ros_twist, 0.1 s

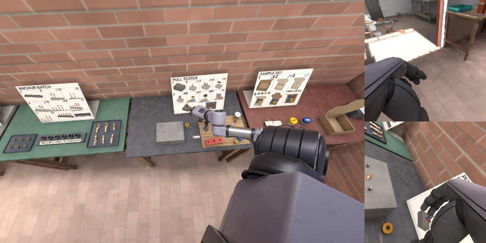R 334 -467 964, 15 -15 -98, 97 -15 17, 52, tips 15 12 124, 23 79 126, 5 79 125, -14 79 122, -35 81 110. L 231 326 981, 50 12 -86, 35 -94 7, 96, tips 15 12 123, 26 -105 124, 5 -106 125, -16 -106 122, -40 -102 103. Base. Head -59 63. Camera 192 -54 1748, 23 -39 -89, -86 -51 0

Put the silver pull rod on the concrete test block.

right_twist: {linear: {x: -0.082, y: -0.144, z: -0.042}, angular: {x: 0.36, y: 0.13, z: -1.40}}
right_gripper: {position: 0.050}
right_thumb: {thumb_x: 0.000, thumb_y: -0.041, thumb_z: 0.000}
right_index: {index_x: 0.000, index_y: 0.000, index_z: 0.000}
right_middle: {middle_x: 0.000, middle_y: 0.000, middle_z: 0.000}
right_ring: {ring_x: 0.000, ring_y: 0.000, ring_z: 0.000}
right_little: {little_x: 0.000, little_y: 0.000, little_z: 0.000}
left_twist: {linear: {x: 0.000, y: 0.000, z: 0.000}, angular: {x: 0.00, y: 0.00, z: 0.00}}
left_gripper: {position: 0.096}
left_thumb: {thumb_x: 0.000, thumb_y: 0.000, thumb_z: 0.000}
left_index: {index_x: 0.000, index_y: 0.000, index_z: 0.000}
left_middle: {middle_x: 0.000, middle_y: 0.000, middle_z: 0.000}
left_ring: {ring_x: 0.000, ring_y: 0.000, ring_z: 0.000}
left_little: {little_x: 0.000, little_y: 0.000, little_z: 0.000}
cmd_vel: {linear: {x: 0.000, y: 0.000}, angular: {z: 0.00}}
head: {pan: 0.00, tilt: 0.00}
